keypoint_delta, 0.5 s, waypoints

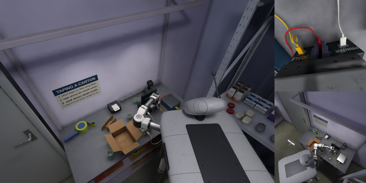R 167 1213 1013, -2 100 2, -83 0 -56, 11. Base. Camera 1253, -1 68 74, 100 1 0

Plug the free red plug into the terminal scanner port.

R492500510488500496507500508 B500500500
